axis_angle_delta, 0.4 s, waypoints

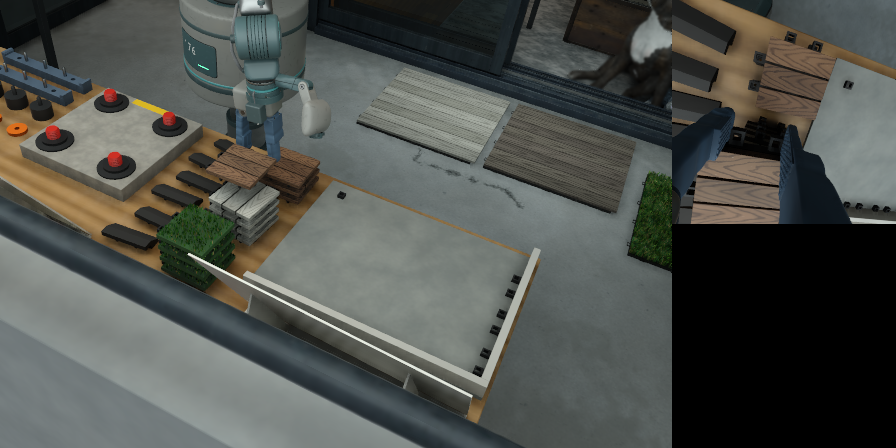R 367 529 130, -5 12 -99, -30 95 12, 56. Base. Camera 1053 1298 919, -56 -47 -68, -70 71 8

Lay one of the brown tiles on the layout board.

position: -0.1 0.1 0.0; rotation: -0.48 -0.87 0.11 0.3; gripper: 4.6
base: -2.2 5.8 0.0
